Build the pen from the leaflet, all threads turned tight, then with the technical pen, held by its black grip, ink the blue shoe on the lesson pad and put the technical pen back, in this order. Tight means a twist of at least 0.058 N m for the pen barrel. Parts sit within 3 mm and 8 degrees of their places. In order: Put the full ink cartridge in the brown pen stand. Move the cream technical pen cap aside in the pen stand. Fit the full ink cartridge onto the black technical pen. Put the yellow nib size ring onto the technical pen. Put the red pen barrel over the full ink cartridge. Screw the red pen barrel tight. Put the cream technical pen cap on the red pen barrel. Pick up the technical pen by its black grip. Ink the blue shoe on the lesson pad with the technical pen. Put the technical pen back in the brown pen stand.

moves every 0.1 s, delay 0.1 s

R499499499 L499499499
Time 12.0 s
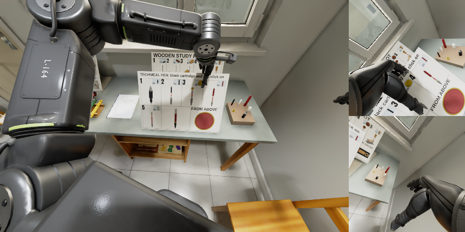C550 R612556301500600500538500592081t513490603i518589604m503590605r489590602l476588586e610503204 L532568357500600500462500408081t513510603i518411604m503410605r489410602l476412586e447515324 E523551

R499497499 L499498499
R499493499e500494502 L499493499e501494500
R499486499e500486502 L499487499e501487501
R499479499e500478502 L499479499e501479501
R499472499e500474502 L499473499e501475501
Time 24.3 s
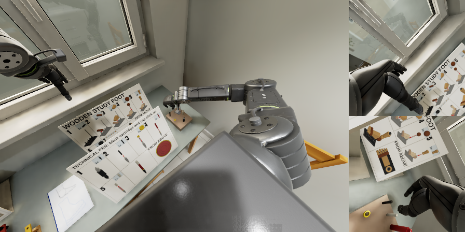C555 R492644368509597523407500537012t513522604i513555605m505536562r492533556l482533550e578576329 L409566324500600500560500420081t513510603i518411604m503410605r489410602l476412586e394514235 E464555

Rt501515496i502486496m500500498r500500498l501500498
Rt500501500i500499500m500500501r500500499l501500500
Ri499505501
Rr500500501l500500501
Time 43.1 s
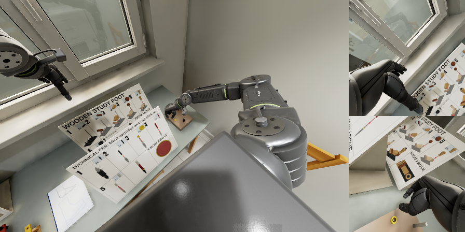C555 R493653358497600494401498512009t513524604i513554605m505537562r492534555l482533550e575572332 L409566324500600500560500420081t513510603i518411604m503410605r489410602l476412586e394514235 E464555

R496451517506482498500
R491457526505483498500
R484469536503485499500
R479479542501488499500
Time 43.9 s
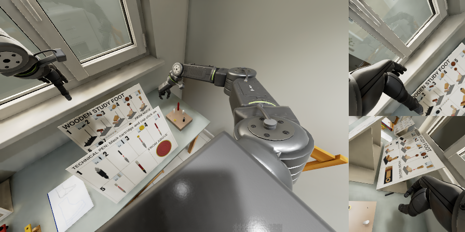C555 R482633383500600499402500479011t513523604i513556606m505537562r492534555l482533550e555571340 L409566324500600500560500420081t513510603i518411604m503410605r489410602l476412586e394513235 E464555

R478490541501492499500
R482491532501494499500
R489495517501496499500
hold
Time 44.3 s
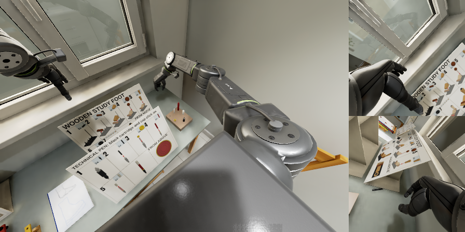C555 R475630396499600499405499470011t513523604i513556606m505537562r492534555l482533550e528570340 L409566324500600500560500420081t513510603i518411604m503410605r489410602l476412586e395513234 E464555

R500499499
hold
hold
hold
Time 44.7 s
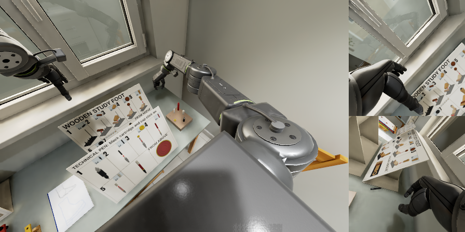C555 R475630396500600500405500470011t513523604i513556606m505537562r492534555l482533550e525569340 L409566324500600500560500420081t513510603i518411604m503410605r489410602l476412586e394513234 E464555

hold
hold
hold
hold
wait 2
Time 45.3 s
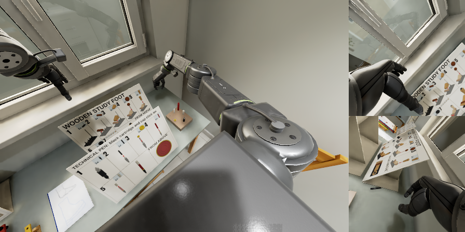C555 R475630397500600500405500470011t513523604i513556606m505537562r492534555l482533550e525569340 L409566324500600500560500420081t513510603i518411604m503410605r489410602l476412586e394513234 E464555

R501498496
hold
hold
hold
hold
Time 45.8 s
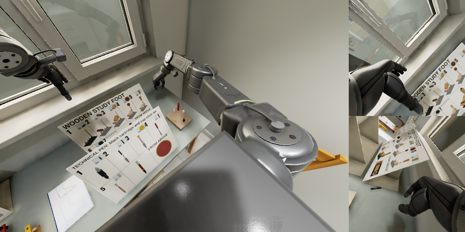C555 R475630396500600500405500470011t513523604i513556606m505537562r492534555l482533550e526569341 L409566324500600500560500420081t513510603i518411604m503410605r489410602l476412586e394513234 E464555

Rt500499500i500502500m500500501
Rt500492502i500510502m499501510
Rt500481502i502521502m498511529
Rt500472499i505527499m498535539
Rt500475497i504522497m500545531
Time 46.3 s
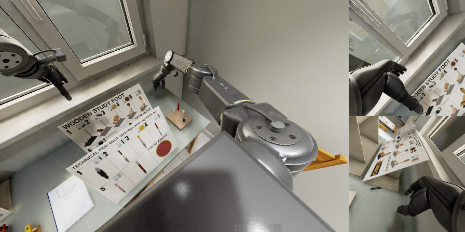C555 R475630396500600500405500470034t513510607i514572608m504541584r492534555l482533550e526569341 L409566324500600500560500420081t513510603i518411604m503410605r489410602l476412586e394513234 E464555

Ri505513497m502540513
Rm502523501
Rm501510499
hold
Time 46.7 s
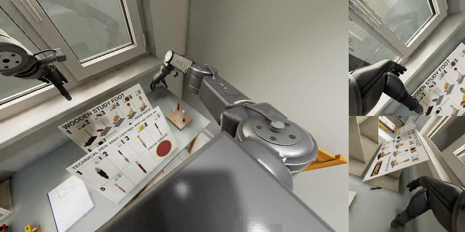C555 R475630396500600500405500470081t513490603i519589604m505588605r492534555l482533550e526569341 L409566324500600500560500420081t513510603i518411604m503410605r489410602l476412586e394513234 E464555

R502502494499503500500t500509501i500494501m500493500
R504509489497509500500t500511501i500488501m500488500
R505512487496511500500t500513501i500488501m500488500
R505509490496509501500t500512500i501489500m500488500
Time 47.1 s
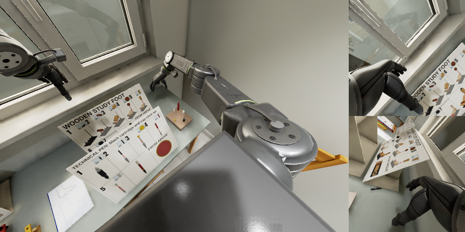C555 R476632395501600498403500475068t513499605i519580606m505580605r492534555l482533550e534572341 L409566324500600500560500420081t513510603i518411604m503410605r489410602l476412586e395513234 E464555

R504508492496508501500t500512500i500489500m500488500
R504512488495512501500t500512500i500490500m500488500
R506519483493517500500t500510500i500489500m500490500
R508523480492520500500t500509499i500497499m500496499l500500499e530510496
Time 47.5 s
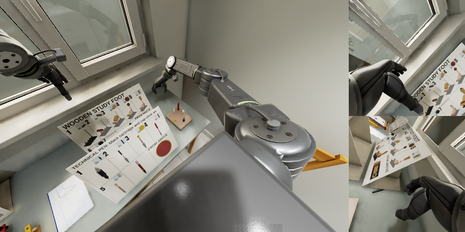C555 R477636392499600493401499488040t513513605i520567606m505565605r492534555l482533550e541575340 L409566324500600500560500420081t513510603i518411604m503410605r489410602l476412586e394513234 E464555

R509524480491521501500t500499500i500498500m500498500l501500500
R508524480491521501500t500500499i500498500m500499500
R506524480491522501500t501513497i499491499m500492498r500500499l500500499
R504524481491521501500t500501500i500498500m500499500r500500501l499500500
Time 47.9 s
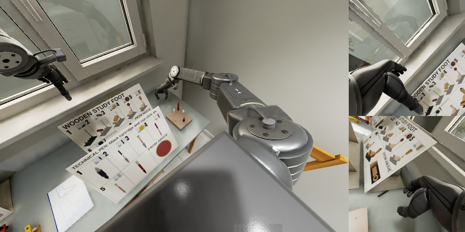C555 R479645385496598483401498513032t513517604i520562605m505562605r492534555l483533550e551578338 L409566324500600500560500420081t513510603i518411604m503410605r489410602l476412586e394514235 E464555

R501525481492519501500t500507499i500496499m500496499r500500499l500500499
R497527482495513501500t499494501i501503500m500503501r500500501l500500501
R493528482498509500500t500496501
R488529483500506500500
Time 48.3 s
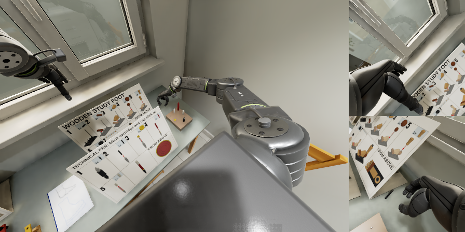C555 R479654379491597476406500534025t513522604i520559605m505559605r492534555l482533550e554582336 L409566324500600500560500420081t513510603i518411604m503410605r489410602l476412586e394514235 E464555

R487528484501506500500
R486527485501505500500e487511496
R488522486500504500500
R489517488
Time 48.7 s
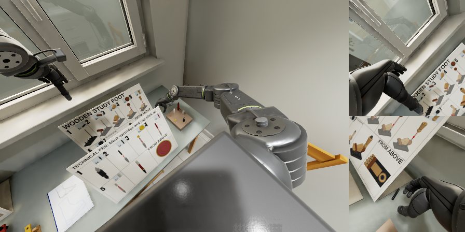C555 R475664374490597477408500540030t513518604i520561605m505561605r492534556l482533550e551586335 L409566324500600500560500420081t513510603i518411604m503410605r489410602l476412586e394514235 E464555

R491513490
R492511491
R494509493
hold
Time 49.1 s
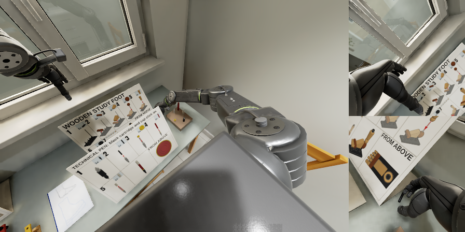C555 R472669371489597476409500541030t513518604i520561605m505561605r492534556l482533550e548588333 L409566324500600500560500420081t513510603i518411604m503410605r489410602l476412586e394514235 E464555

hold
hold
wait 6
R500499500
hold
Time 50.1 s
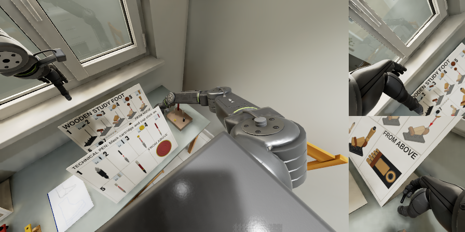C555 R471670370489597476409500541030t513518604i520561605m505561605r492534556l482533550e547589333 L409566324500600500560500420081t513510603i518411604m503410605r489410602l476412586e394514235 E464555

R499499500
hold
hold
hold
R501501498502501500500
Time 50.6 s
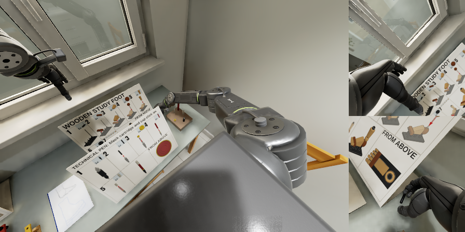C555 R471670371489597476409500541030t513518604i520561605m505561605r492534556l482533550e547589333 L409566324500600500560500420081t513510603i518411604m503410605r489410602l476412586e394514235 E464555

R502503498504501499500
R502505498
R502504499503500499500
R501503499
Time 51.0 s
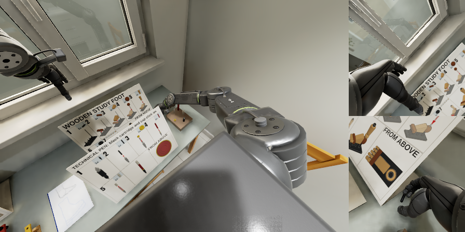C555 R472672370490597480409499542030t513518604i520561605m505561605r492534556l482533550e547589333 L409566324500600500560500420081t513510603i518411604m503410605r489410602l476412586e394514235 E464555

R501502499
R500502499
R500502499
hold
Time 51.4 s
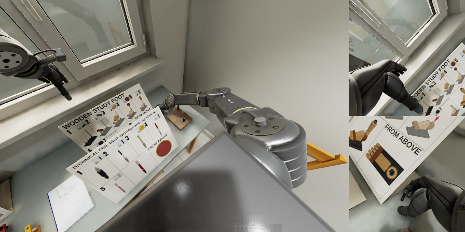C555 R472673371490598481409499541030t513518604i520560605m505561605r492534556l482533550e547590333 L409566324500600500560500420081t513510603i518411604m503410605r489410602l476412586e394514235 E464555

Ri499500501
hold
Ri499501501
hold
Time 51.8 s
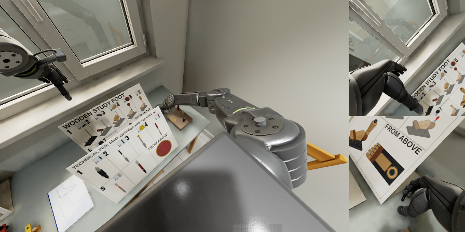C555 R472673371490598481409499542030t513518605i520560606m505561605r492534556l482533550e546590333 L409566324500600500560500420081t513510603i518411604m503410605r489410602l476412586e394514235 E464555

hold
hold
hold
hold
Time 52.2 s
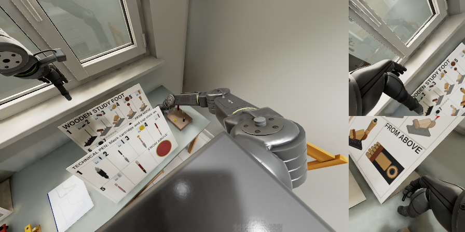C555 R472673371490598481409499542030t513518605i520561606m505561605r492534556l482533550e546590333 L409566324500600500560500420081t513510603i518411604m503410605r489410602l476412586e394514235 E464555

R503500497501503499500i500500499
R505500494501507499500
R507500492502509499500
R507499491501510499500
R508500492501510499500
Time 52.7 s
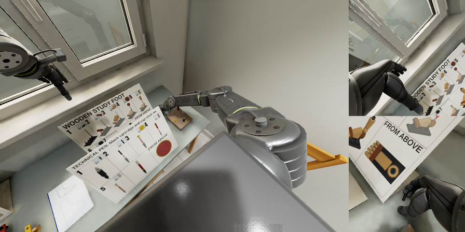C555 R473673369490598483413499548030t513518605i520561605m505561605r492534556l482533550e550586334 L409566324500600500560500420081t513510603i518411604m503410605r489410602l476412586e394514235 E464555

R507499491501509499500
R507499490501506499500
R508499488501503499500i500499501
R509500487501501499500
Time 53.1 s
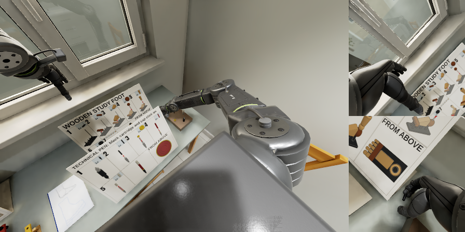C555 R476673367489598485417499556030t513518605i520561605m505561605r492534556l482533550e553583336 L409566324500600500560500420081t513510603i518411604m503410605r489410602l476412586e394514235 E464555

R510499488502500499500m501499501
R509500488502500499500
R510500489502500498500
R509500489502500498500
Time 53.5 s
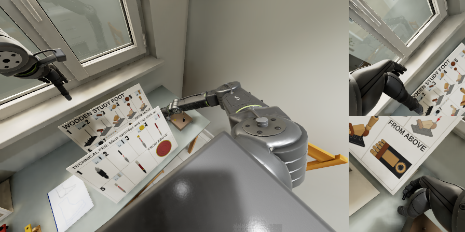C555 R479673364490599488418499557030t513518605i520561606m506561606r492534556l482533550e558585334 L409566324500600500560500420081t513510603i518411604m503410605r489410602l476412586e394514235 E464555

R509500490502500498500i499498499
R506500492m500499499
Rm500500499
hold
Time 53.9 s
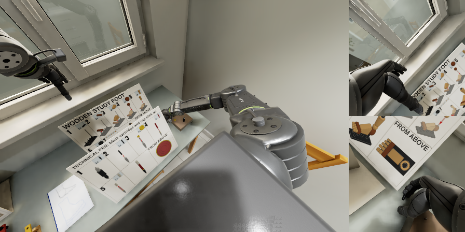C555 R482673361492599490418499557029t513518605i520560605m505559605r492534556l482533550e561586332 L409566324500600500560500420081t513510603i518411604m503410605r489410602l476412586e394514235 E464555

Rm500501500r500500499
hold
Rm500502501
Ri499500500
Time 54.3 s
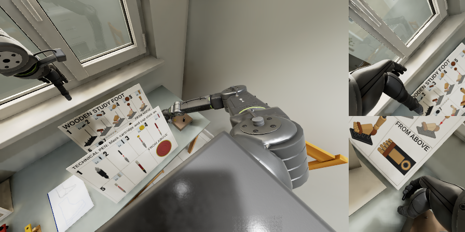C555 R482673361492599490418500557029t513518605i520560605m505559605r492534555l482533550e561586332 L409566324500600500560500420081t513510603i518411604m503410605r489410602l476412586e394514235 E464555

hold
hold
R502500497m500502501
R504500494501499500500
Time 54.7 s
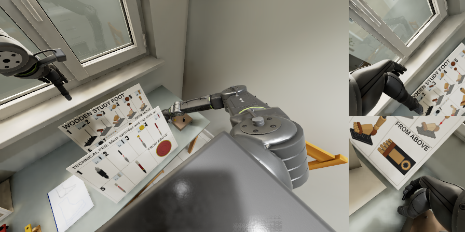C555 R482673361492599490418500557029t513518605i520560605m505560605r492534555l482533550e561586332 L409566324500600500560500420081t513510603i518411604m503410605r489410602l476412586e394514235 E464555

R507501490502497499500m500503500
R509501486502496499500
R510501483502495498500m501501500
R510500482503494498500i500498500
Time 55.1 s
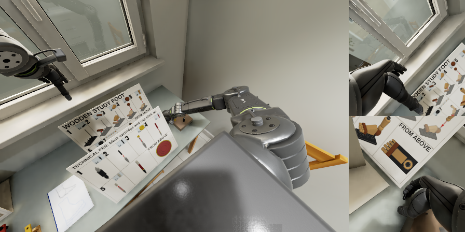C555 R484673358493599492416499554031t513518605i519562605m505563605r492534555l482533550e565586330 L409566324500600500560500420081t513510603i518411604m503410605r489410602l476412586e394514235 E464555

R510500482503494498500
R510500481503493498500m501499500
R511500482502492498500
R512500482502491499500m500499500
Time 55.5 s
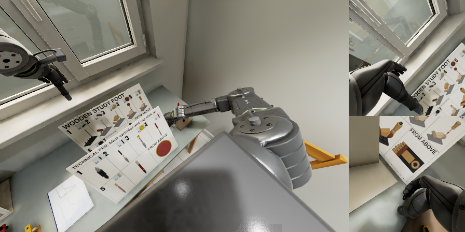C555 R488673353496600495412499548030t513518605i520560605m505562605r492534555l482533550e569586329 L409566324500600500560500420081t513510603i518411604m503410605r489410602l476412586e394514235 E464555

R513500482501490499500
R514500481501490499500
R514500482501490499500
R515501482501490499500
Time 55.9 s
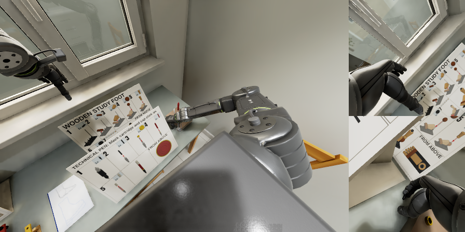C555 R492673347498600497407499537030t513518605i520560605m505560605r492534555l482533550e573583328 L409566324500600500560500420081t513510603i518411604m503410605r489410602l476412586e394514235 E464555

R514500483501489500500m501500501
R514500484500489500500
R513500485500488500500
R513500487501486499500
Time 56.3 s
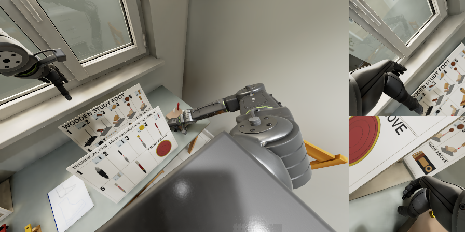C555 R497674342498600497403499525030t513518605i520560605m506560606r492534555l482533550e575580329 L409566324500600500560500420081t513510603i518411604m503410605r489410602l476412586e394514235 E464555

R512500488501485499500i499500500m500501500
R512500489501484499500
R513500489501485500500
R513500490501485500500
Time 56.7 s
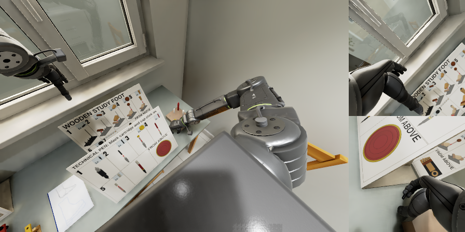C555 R501674338499600499400499507030t513518605i520561606m505561605r492534555l482533550e573573333 L409566324500600500560500420081t513510603i518411604m503410605r489410602l476412586e394514235 E464555

R513501490501485499500
R513501490501484499500
R514501490501485499500
R513501491500486499500i500498499
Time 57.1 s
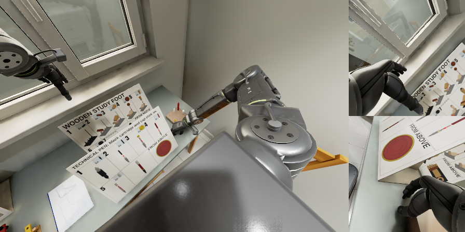C555 R506674335499600500401499489031t513518605i520562606m505561605r492534555l482533550e568566338 L409566324500600500560500420081t513510603i518411604m503410605r489410602l476412586e394514235 E464555

R509501493500490499500
Ri500497500
hold
hold
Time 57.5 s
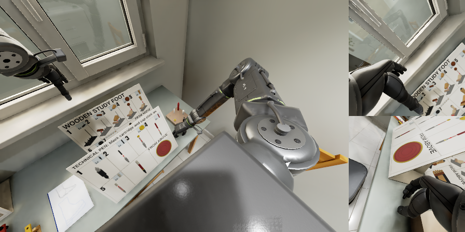C555 R509674333499600500402499478030t513518605i520561605m505561605r492534555l482533550e565564339 L409566324500600500560500420081t513510603i518411604m503410605r489410602l476412586e394514235 E464555

R500500498500500499500
hold
Ri499498499
hold
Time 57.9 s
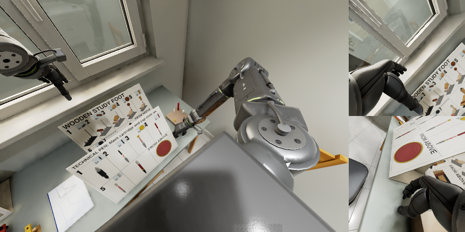C555 R509673333499600500402499478030t513518605i520560606m505561605r492534555l482533550e565564339 L409566324500600500560500420081t513510603i518411604m503410605r489410602l476412586e394514235 E464555

hold
Ri499499500m501501500
hold
R500501499500499500500
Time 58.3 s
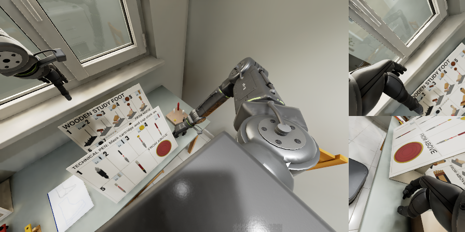C555 R509674333500600500402500478030t513518605i520560605m505560605r492534555l482533550e565564339 L409566324500600500560500420081t513510603i518411604m503410605r489410602l476412586e394514235 E464555

R501501498500494500500e494500502
R503501498500489500500e494500502
R504501498500485499500
R505501498500483499500i499499500
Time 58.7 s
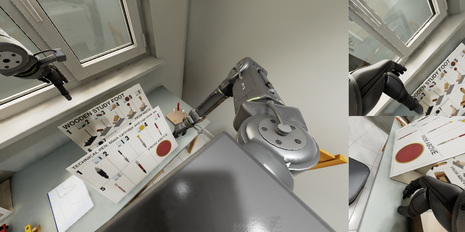C555 R509674333499600500404499471030t513518605i520560605m505560605r492534555l482533550e563564340 L409566324500600500560500420081t513510603i518411604m503410605r489410602l476412586e394514235 E464555

R506501498500483499500
R506501498500483499500
R506501498501483499500
R506501499501483499500
